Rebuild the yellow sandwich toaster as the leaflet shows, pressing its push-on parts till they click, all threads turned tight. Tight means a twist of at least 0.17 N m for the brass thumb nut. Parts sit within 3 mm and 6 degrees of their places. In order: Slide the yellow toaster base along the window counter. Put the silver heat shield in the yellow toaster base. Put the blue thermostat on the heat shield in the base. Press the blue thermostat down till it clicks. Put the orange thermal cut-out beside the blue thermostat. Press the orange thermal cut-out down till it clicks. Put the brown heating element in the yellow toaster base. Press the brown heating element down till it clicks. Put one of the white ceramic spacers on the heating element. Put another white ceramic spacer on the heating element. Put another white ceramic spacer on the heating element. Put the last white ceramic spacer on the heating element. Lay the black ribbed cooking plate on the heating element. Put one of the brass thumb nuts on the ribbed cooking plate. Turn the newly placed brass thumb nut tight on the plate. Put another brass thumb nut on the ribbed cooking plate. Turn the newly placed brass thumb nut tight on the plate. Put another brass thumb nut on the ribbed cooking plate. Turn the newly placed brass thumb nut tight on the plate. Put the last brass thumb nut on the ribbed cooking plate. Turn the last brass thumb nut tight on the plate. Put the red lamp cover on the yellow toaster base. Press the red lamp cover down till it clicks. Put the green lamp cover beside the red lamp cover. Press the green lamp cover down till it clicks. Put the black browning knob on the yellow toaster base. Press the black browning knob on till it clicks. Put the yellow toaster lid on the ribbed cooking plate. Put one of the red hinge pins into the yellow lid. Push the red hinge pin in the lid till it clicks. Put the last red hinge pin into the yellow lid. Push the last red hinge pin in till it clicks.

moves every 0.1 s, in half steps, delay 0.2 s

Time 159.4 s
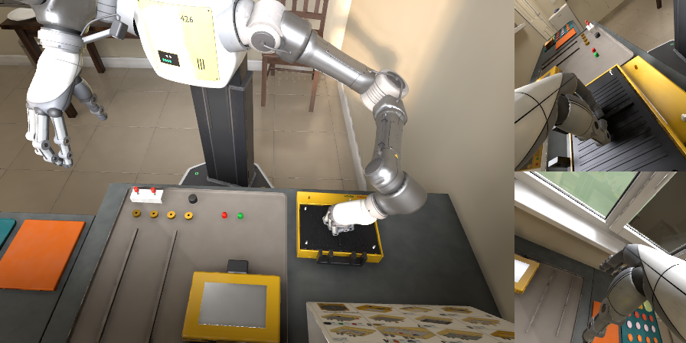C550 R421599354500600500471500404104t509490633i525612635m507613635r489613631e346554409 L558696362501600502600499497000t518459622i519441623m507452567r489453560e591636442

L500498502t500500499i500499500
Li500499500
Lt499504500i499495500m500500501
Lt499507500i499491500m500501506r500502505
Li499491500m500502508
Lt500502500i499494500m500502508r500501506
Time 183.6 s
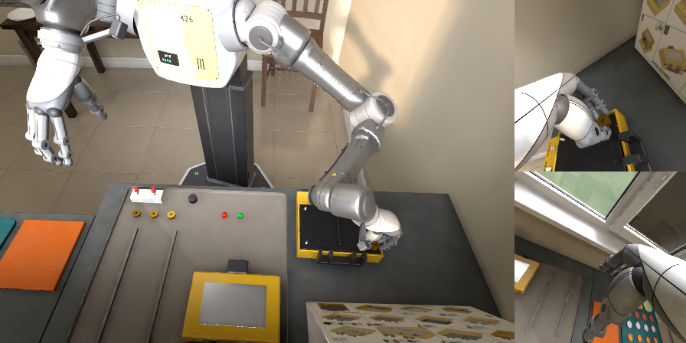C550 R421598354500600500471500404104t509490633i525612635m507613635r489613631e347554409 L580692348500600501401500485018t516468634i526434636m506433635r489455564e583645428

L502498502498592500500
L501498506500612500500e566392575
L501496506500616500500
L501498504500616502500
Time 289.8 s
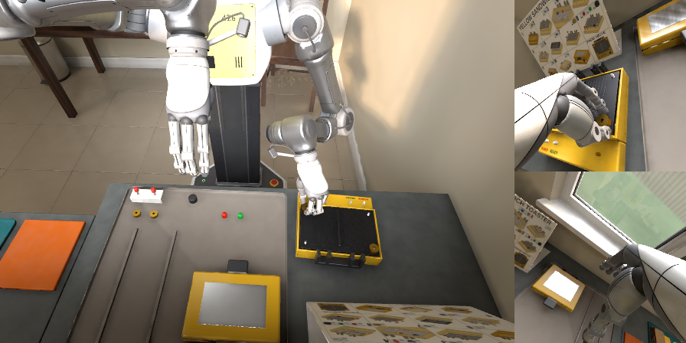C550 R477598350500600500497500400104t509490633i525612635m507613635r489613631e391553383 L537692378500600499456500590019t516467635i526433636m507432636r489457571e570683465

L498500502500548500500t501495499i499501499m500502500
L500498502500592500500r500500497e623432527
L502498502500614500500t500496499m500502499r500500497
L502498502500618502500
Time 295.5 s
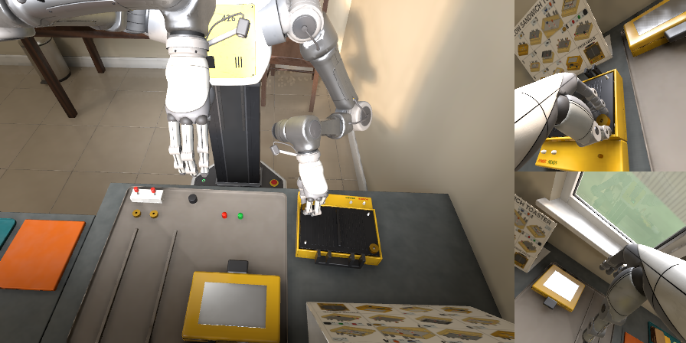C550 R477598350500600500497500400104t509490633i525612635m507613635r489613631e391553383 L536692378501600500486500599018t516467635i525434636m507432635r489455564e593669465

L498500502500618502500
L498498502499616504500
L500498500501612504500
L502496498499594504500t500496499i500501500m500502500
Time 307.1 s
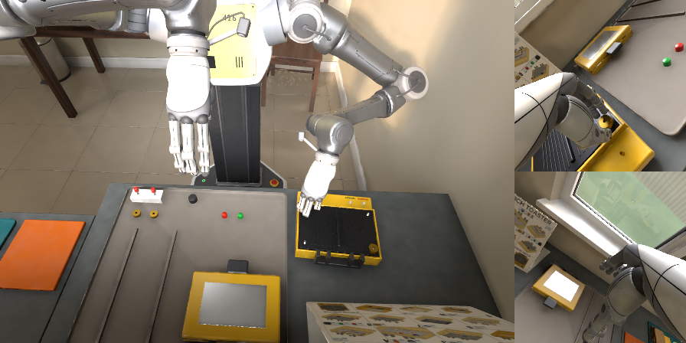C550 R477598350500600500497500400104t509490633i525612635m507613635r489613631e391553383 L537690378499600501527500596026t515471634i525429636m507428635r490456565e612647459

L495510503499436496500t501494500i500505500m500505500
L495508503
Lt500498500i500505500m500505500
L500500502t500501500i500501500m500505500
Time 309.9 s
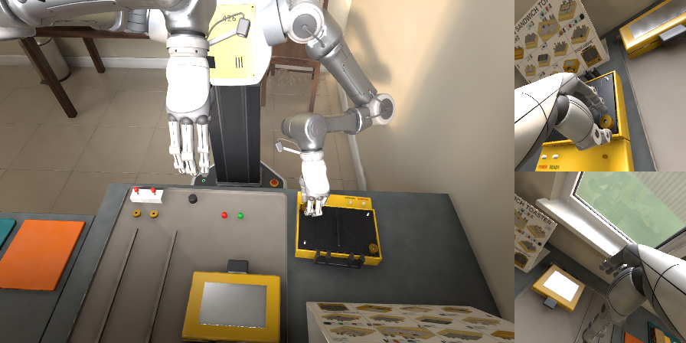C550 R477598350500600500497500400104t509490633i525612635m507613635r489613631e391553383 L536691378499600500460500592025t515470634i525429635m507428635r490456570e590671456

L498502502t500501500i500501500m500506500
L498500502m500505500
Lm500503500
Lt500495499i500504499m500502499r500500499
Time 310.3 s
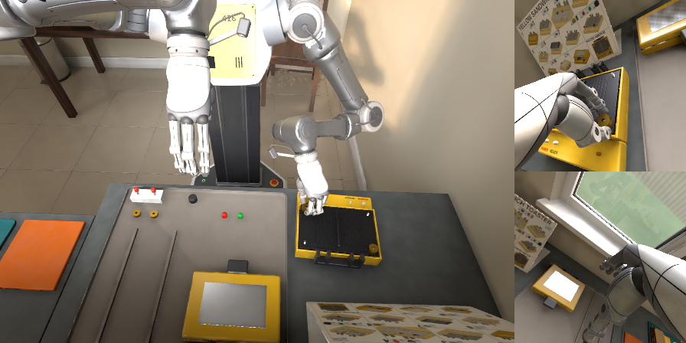C550 R477598350500600500497500400104t509490633i525612635m507613635r489613631e391553383 L537692378500600499456501590019t516468634i526432636m507434636r489456572e589671456

Lt501493499i500505499m500502498r500500497
L498498502500510500500
L498498502500552500500t500495499r500500497e565446514
L498500502500594500500t500496499r500500497
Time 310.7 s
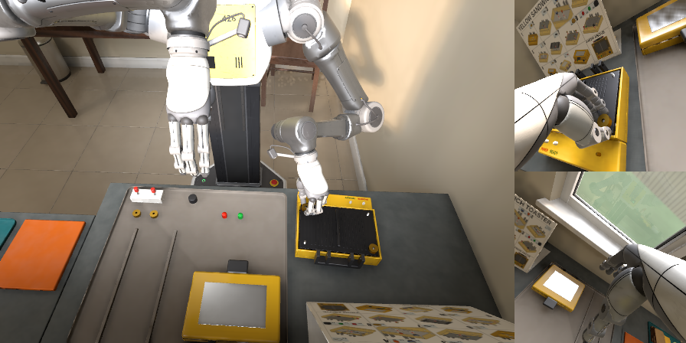C550 R477598350500600500497500400104t509490633i525612635m507613635r489613631e391553383 L537692378500600499456501590017t516467634i526433636m507435636r490456570e589671456

L499500504500612502500t500496499i499503499r500500497
L497500504502618502500t500495499r500499498e610342496
L497500504502618502500t500495499i499504499r500499498
L497500504502616502500t500495499
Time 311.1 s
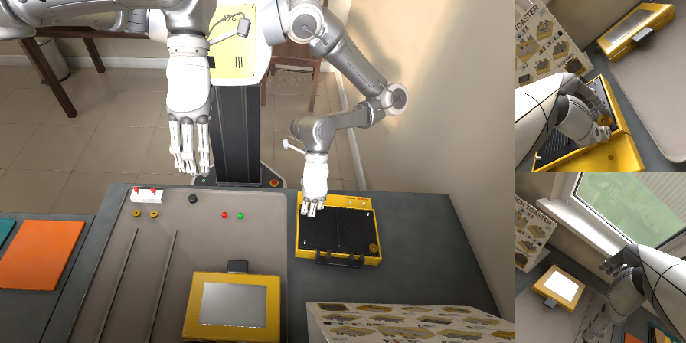C550 R477598350500600500497500400104t509490633i525612635m507613635r489613631e391553383 L537692378501600500512500599017t516467634i526433636m507435635r490456566e608653459

L499500504501608504500t500495499
L501500504501598504500t500495499r500500499
L501496504502570502500t500497500i500502500m500501500
L499494504502532502500t500501500i500501500m500501500r500500501
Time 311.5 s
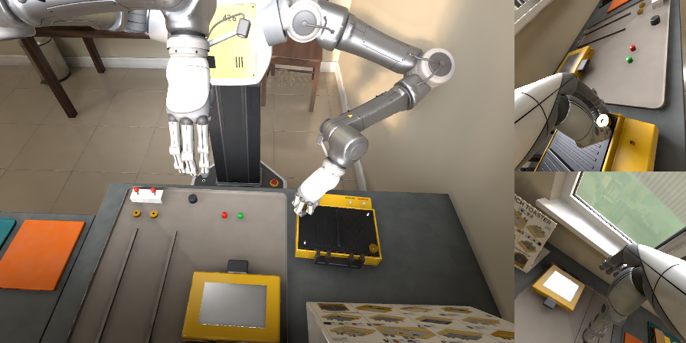C550 R477599350500600500497500400104t509490633i525612635m507613635r489613631e391553383 L536692378501600500583500556017t516467634i525433636m507435635r489455565e621619447

L499490504502484500500i500500499m500500499r500500501e502520516
L499486504500440500500m500499499e505560559
L499486506500412500500t500501500i499499500e496596578
L497490504498396500500t500502500i499499500m500499500e476630577
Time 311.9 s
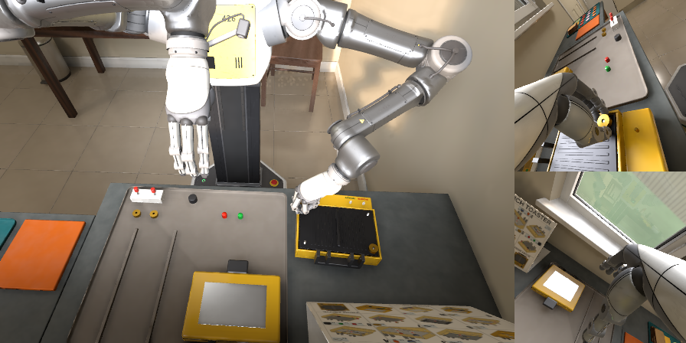C550 R477599349500600500497500400104t509490633i525612635m507613635r489613631e391553383 L536691378500600501592500540020t515468634i526431636m507433635r489455565e622615445

L498496500498384498500t499504500i500496500m500498500
L498498498498378498500t500503500i500497500m500498500
L500500500496378497500m500497500
L500502502496380497500r500501503
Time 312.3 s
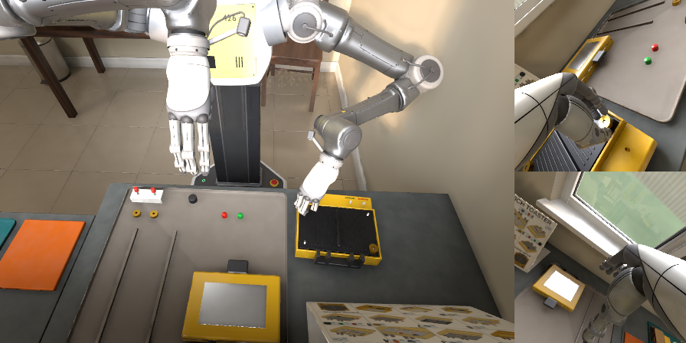C550 R477598350500600500497500400104t509490633i525612635m507613635r489613631e391553383 L536690379500600501548499588023t515470634i525430636m507431635r489455565e617636456

L498506502498392498500t501496500i500503500m500502500r500501506e376624467
L496508501498434498500t501494500i501506500m500505500r500501506
L496508501i501506500
L500504502500496498500t501495500i500506500m500505500
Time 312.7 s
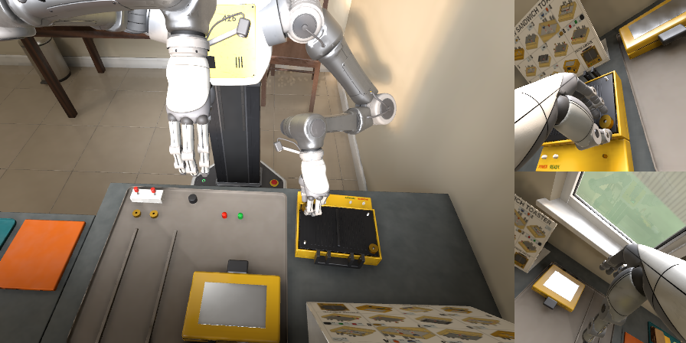C550 R477598350500600500497500400104t509490633i525612635m507613635r489613631e391553383 L537691378499600500466500594026t515471634i525428636m507429635r490456568e594667456

Lt500501500i500501500m500505500
L498500502500498498500t500499500i499503499m500501500
L498500502500508498500t501494498i499505498m499501499r500500499
L498500502500552500500t501491498m499501499r500500497
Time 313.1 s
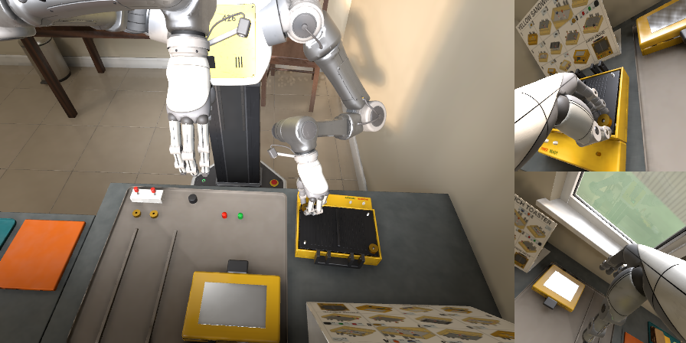C550 R477598350500600500497500400104t509490633i525612635m507613635r489613631e391553383 L537692378500600500456500590019t515468635i526433636m507434636r490456572e590670455

L500500502500596500500t501492498i499505499m500502499e613392527
L499500504500616502500t501493498r500500497
L499500504500618502500t500493498r500500497
L497500504502618502500
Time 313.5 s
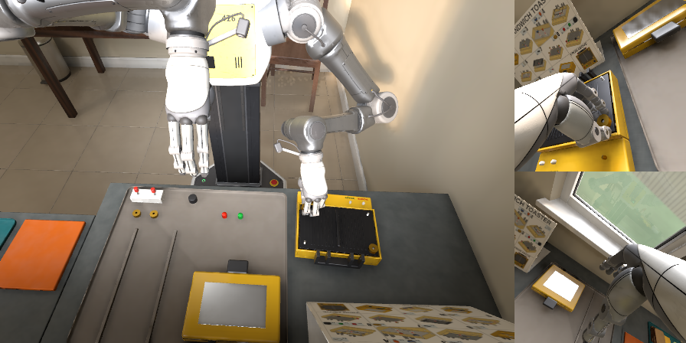C550 R477598350500600500497500400104t509490633i525612635m507613635r489613631e391553383 L536692378501600500490500600017t516467634i526433636m507434635r490456569e602659458

L497500504502616502500t500494499r500500497
L499500504501606504500
L502500502502594502500
L504498501502570502500t500496499i500502499m500501499
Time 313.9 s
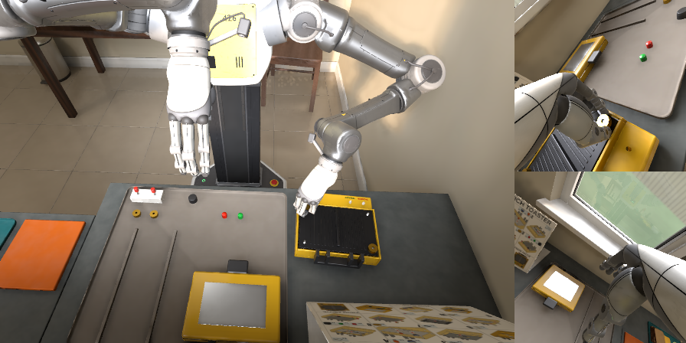C550 R477598350500600500497500400104t509490633i525612635m507613635r489613631e391553383 L536692378501600500570499571017t516468634i525434636m507435635r490456566e620626451

L502494502502534502500t500501500i500501500m500499500r500500501
L500490502500490500500i499500500e502508510
L499488504500446500500t500502500i499500500m500499500e504552551
L497486506500418500500m500499500e501584573
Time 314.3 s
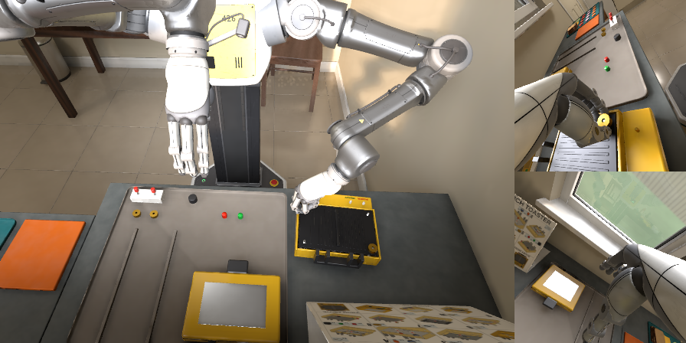C550 R477599349500600500497500400104t509490633i525612635m507613635r489613631e391553383 L536692378500600500596501529018t516467634i526432636m507434635r490456565e621609439

L497490504500400500500t500502500i500500499m500499500e483620574
L498496500498388500500t499504500i500497499m500496500e458652566
L498498500496382499500t500503500
L498498500496380497500t500501500i500496500r500500502
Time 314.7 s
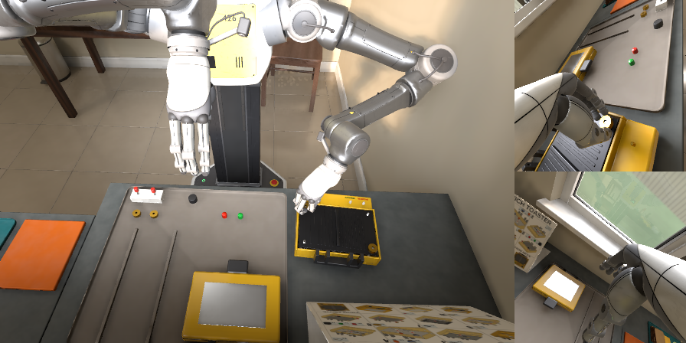C550 R477598350500600500497500400104t509490633i525612635m507613635r489613631e391553383 L536690379500600501568499573021t515469634i525432636m507433635r490456565e621625452

L498502500498380498500r500500504
L498506502500386498500t501496500i501502500m500502500r500500505e374634463
L495508503501426496500t501493500i501506500m500505500
L495508503m500505500
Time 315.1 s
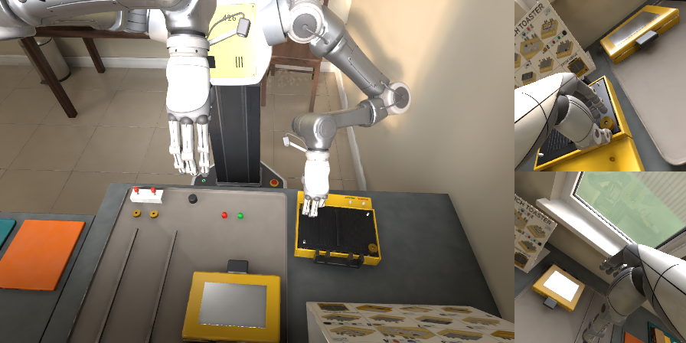C550 R477598350500600500497500400104t509490633i525612635m507613635r489613631e391553383 L537691378498600500477500597028t515472635i525427636m507428635r490457568e596665456

Lt500499500i500506500m500505500r500500501
L500502500t500500499i500506500m500505500
L498500500498498500500i499501500m500506500
L498500502500502500500m500506499
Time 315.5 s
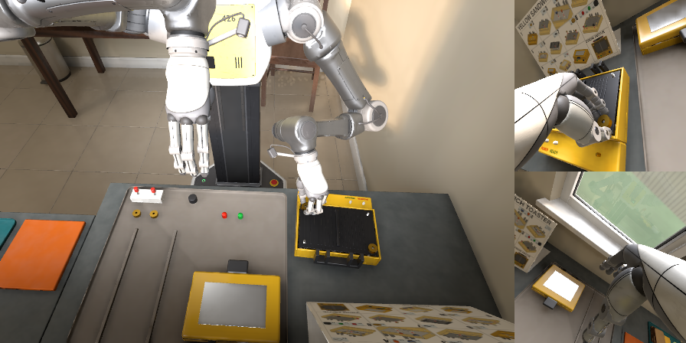C550 R477598350500600500497500400104t509490633i525612635m507613635r489613631e391553383 L536692379500600500456500590019t515469635i526433636m507434636r490456571e591669454

L498500502500542500500t501493499i499504499m500501499r500500499
L498500502500590500500t501490498i500506498m499501498r500500497e603400526
L497500504500614500500t501490498i500505499
L499500504500618502500t501492498m500502499r500500497
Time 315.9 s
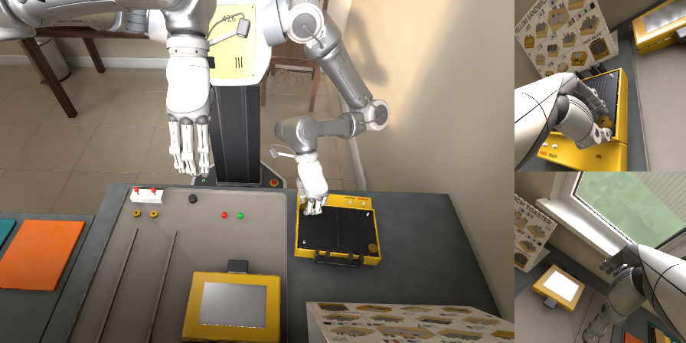C550 R477599350500600500497500400104t509490633i525612635m507613635r489613631e391553383 L537692378500600500467500594018t515470634i525435636m507437636r490456571e595666455

L497500504502618502500t501493499r500500497
L497500504502618502500r500500497
L499500504501608504500
L502500502501596504500t501492498r500499498
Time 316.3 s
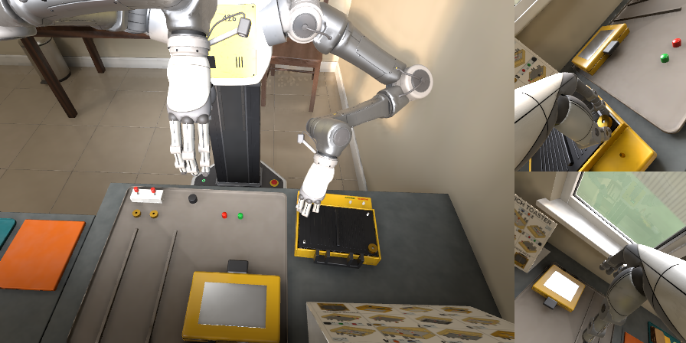C550 R477598350500600500497500400104t509490633i525612635m507613635r489613631e391553383 L536692378501600500559499581017t515469634i526435636m507436635r490456567e620627451

L504498503502576502500t500495499i499503499m500501500r500499499
L502496502502542502500t500499500i500501500m500501500r500500501
L500492502502500500500t500501500i500501500m500500499e502498500
L501488504500454500500t500502500i500501499m500499499e505542545
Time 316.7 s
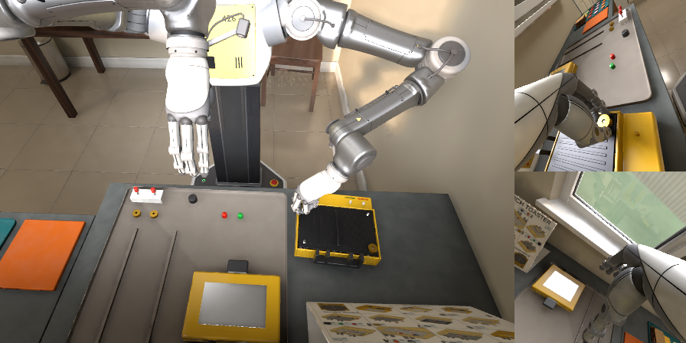C550 R477599350500600500497500400104t509490633i525612635m507613635r489613631e391553383 L536692378500600500595500530017t516468634i526433637m507436636r490456565e621608438

L499486506500422498500t500502500i499500499e504576569
L497490506500402500500t500502500m500499500e489612575
L498494502498390500500t499505500i499497500m500498500e467644570
L498498500496382499500t499504500i500494500m500493500r500500502
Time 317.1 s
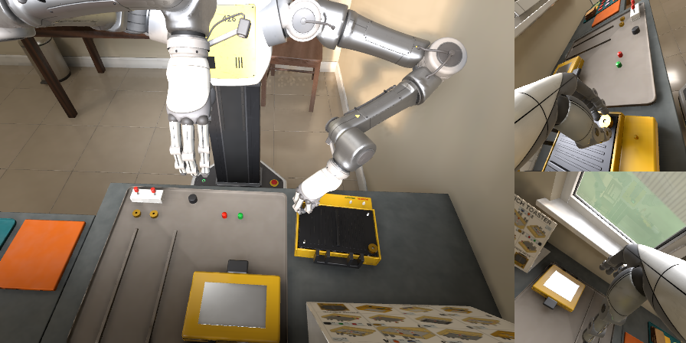C550 R477598350500600500497500400104t509490633i525612635m507613635r489613631e391553383 L536691378500600501583500556021t515470635i526432636m507433636r490456566e622616446

L498498498496380497500t500501500m500494500r500500504
L498500500498380498500t500498500i500498500m500497500
L498504502498382498500t501496500i500503500m500501500r500500503e372644466
L495508503498416498500t501494500i500507500m500505500
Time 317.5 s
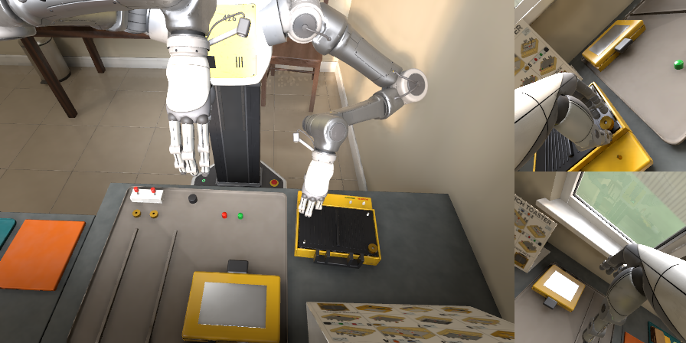C550 R477598350500600500497500400104t509490633i525612635m507613635r489613631e391553383 L537690378499600500514500599030t515474635i526428636m507428635r490456568e611648457

L495510503501464496500t501493500i500507499
Lt500499499i500507499m500505500
L500502502500498498500i500507499m500505500
Lt500500499i500501500m500505500
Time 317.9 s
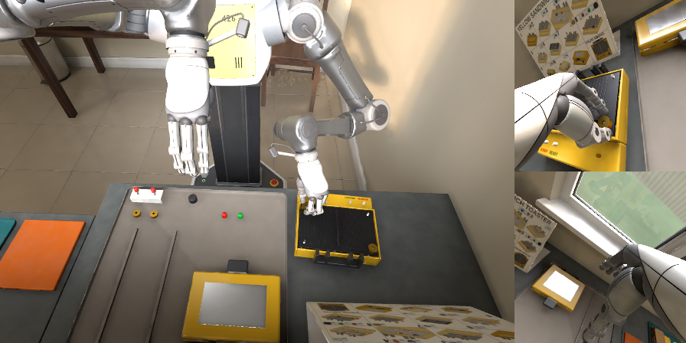C550 R477598350500600500497500400104t509490633i525612635m507613635r489613631e391553383 L536692378499600499457500590021t515469635i526433636m507431635r490456571e592668454

Lm500505500
Li499502500m500501500
Lt500494499i499505499m499502499r500500499
Lt501493499r500500497
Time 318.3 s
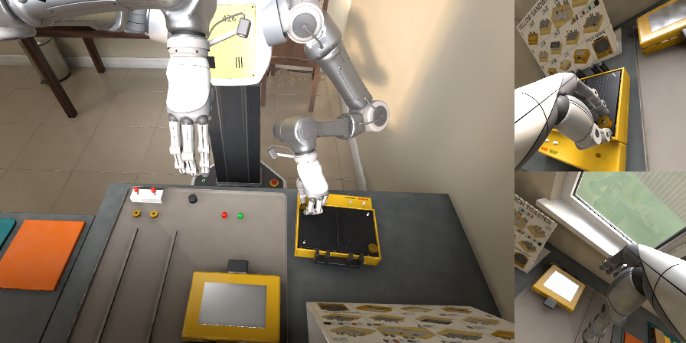C550 R477598350500600500497500400104t509490633i525612635m507613635r489613631e391553383 L537692378500600500456500590019t515471634i526435636m507436636r490456571e592669454

L498500502500534500500t500494499i499505498
L498500500500580500500t500495499r500500497e596408523
L500500502500610500500t500494499m500502499r500500497
L499500504500618502500t500494499r500500497
L499500504502618502500
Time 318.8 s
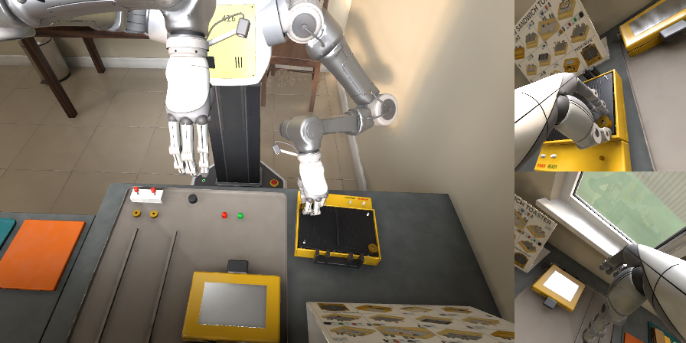C550 R477598350500600500497500400104t509490633i525612635m507613635r489613631e391553383 L536692378501600500482500598017t515470634i525436636m506437635r490456568e601660456

L497500504502618502500t500495499r500499498
L499500504501610504500t500495499
L502500502501596504500t499495498
L504498503502580502500t500496499i500503499
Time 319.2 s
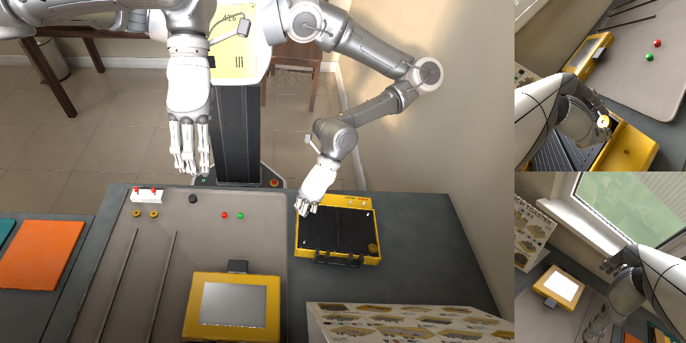C550 R477598350500600500497500400104t509490633i525612635m507613635r489613631e391553383 L536693378501600500564499577017t515469634i525435635m506437635r490456565e620627451

L504494503500550502500t500499500i500502500m500501500
L502492502500514502500t500501501i500501500m500499500
L502490502502468500500t500502500i499501499e504530529
L499486504502432498500i499501499m500499500e507566562
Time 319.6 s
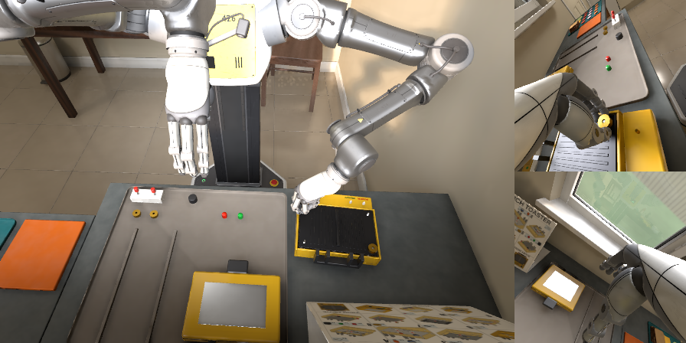C550 R477599349500600500497500400104t509490633i525612635m507613635r489613631e391553383 L536692378500600500595501530018t515469634i526433636m506437635r490455564e621607438

L499488506500412498500t500502500i499501499m500499500e499596575
L497492504498396500500t499504500i500499499m500498499
L498496500496384499500i500497500m500497499
L500496498496380497500t500502500m500497499
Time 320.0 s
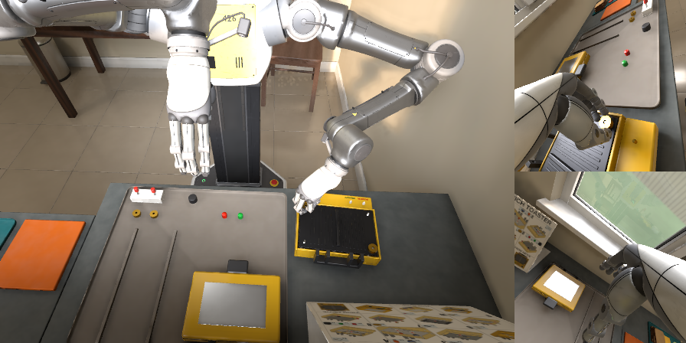C550 R477598350500600500497500400104t509490633i525612635m507613635r489613631e391553383 L536690379500600501570499572021t515471634i525433636m506434636r490455564e620626452

L500498500498380498500t500499500i500496500m500495500r500501503
L498504500498380498500t500498500r500501505
L496508501498400498500t501496500i500504500m500503501r500501507e386618464
L495508503499446496500t501494500i500504500m500504500e435558474
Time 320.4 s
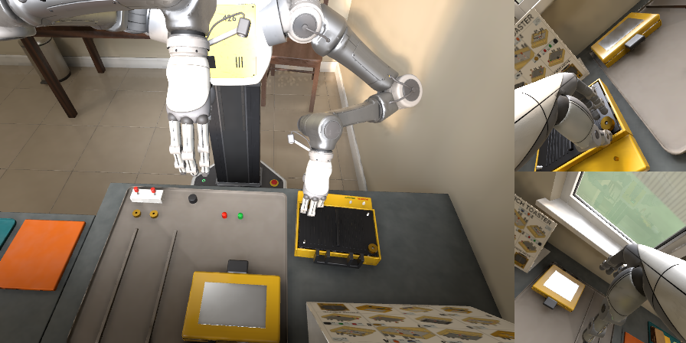C550 R477598350500600500497500400104t509490633i525612635m507613635r489613631e391553383 L537690378499600500501500600028t515473634i525430635m506430635r490455564e608652456

L497508504t501494500i500505500m500505500
L500504502500496498500t500499500i500505500m500505500
Lt500501500i500505500m500505500
Li500500499m500505500
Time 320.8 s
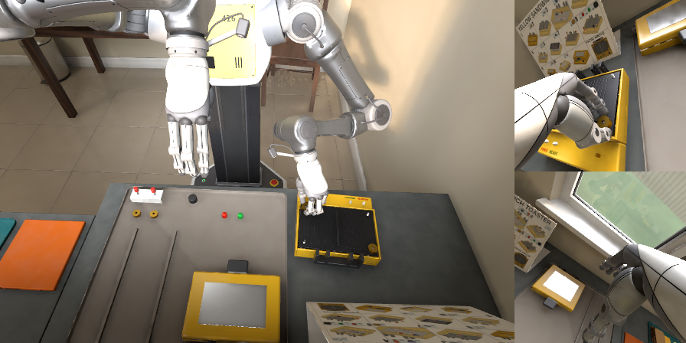C550 R477598350500600500497500400104t509490633i525612635m507613635r489613631e391553383 L536692378500600499457501590020t515469634i525432635m506432635r490457571e593667453

L498498502500518500500t500496499i500502499m500501499
L498498502500562500500t501491498i499503499m500501499r500500498
L500500502500600500500t501493499r500500497e610382525
L502498502500616500500r500500497
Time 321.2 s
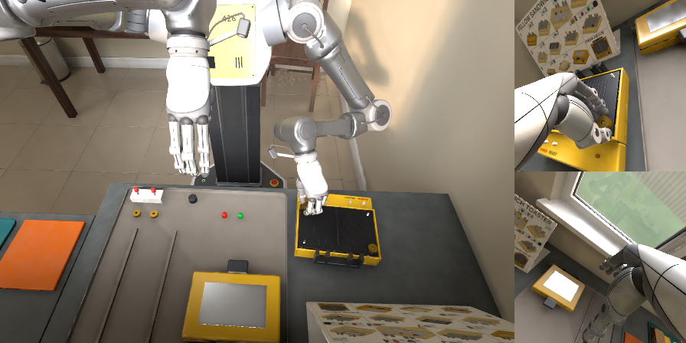C550 R477599350500600500497500400104t509490633i525612635m507613635r489613631e391553383 L536692378500600500460500592019t515470635i526434635m506436636r490456571e594666453

L500498502500618502500m500502499r500500497
L498500502499618504500t500494499i500504499r500500497
L498500502501614504500
L502498500501602504500t500493498r500499498
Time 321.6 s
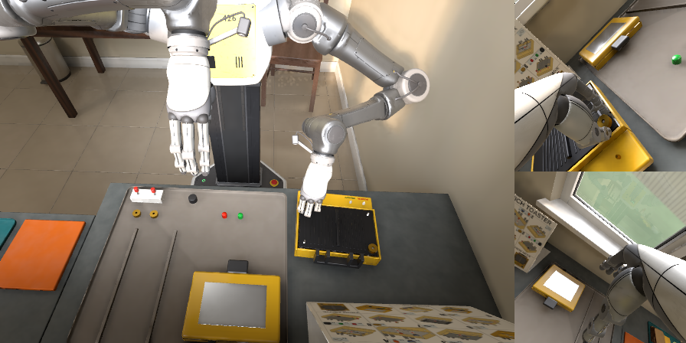C550 R477598350500600500497500400104t509490633i525612635m507613635r489613631e391553383 L536693378501600500547499588018t515469635i525434636m506435635r490456567e619630453

L504500501500590502500t500494498
L502496500500564502500t500497500i500502500m500501500
L500494502502530502500t500501500i500501500m500499500r500501501
L499490504502488500500i499501499e502512512
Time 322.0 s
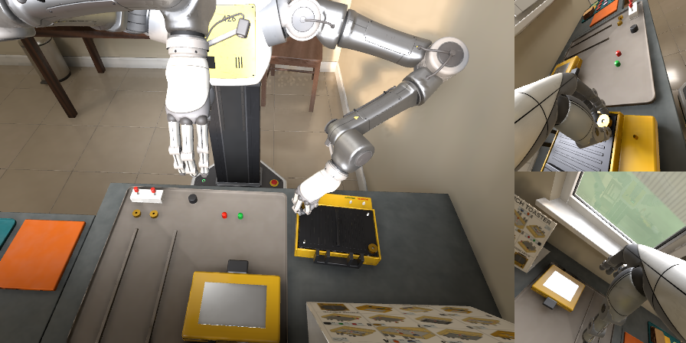C550 R477599350500600500497500400104t509490633i525612635m507613635r489613631e391553383 L536692378500600499594500535017t515468634i526433636m506436635r490455565e621607438

L499488504500446500500t500501500i499501499m500498500e506552552
L497486506500418500500t500502500i499500499
L497490504500402500500t500503500m500498500
L498496500498388500500t499504500i500497500m500496500
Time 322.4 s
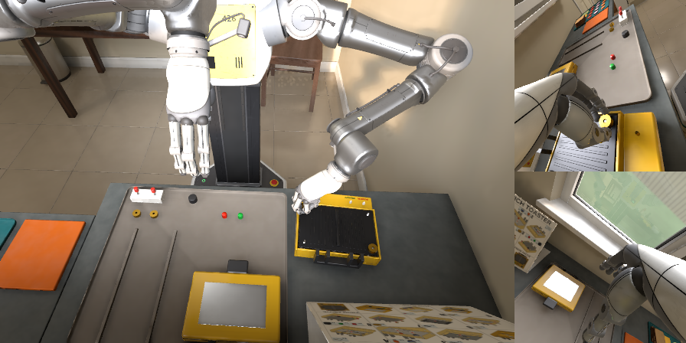C550 R477598350500600500497500400104t509490633i525612635m507613635r489613631e391553383 L536691378500600501589500545020t515469634i526432636m506435635r490457566e622611442

L498498500496382499500t500502500i500496500m500494500r500500503
L498498500496380497500t500499500r500500504
L498502500498380498500i500498500r500500504
L496506501498384498500t501497500i500501500m501501500r500500503
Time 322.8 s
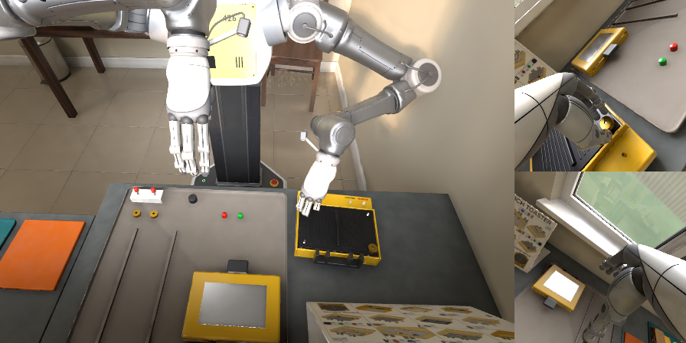C550 R477598350500600500497500400104t509490633i525612635m507613635r489613631e391553383 L537690378499600500521500598027t515473634i526429635m506429635r490457567e611647456

L495508503499424496500t501494500i500505500m501505500
L495510503501472496500t500499500
Li500505500m500505500
Li500505500m500505500
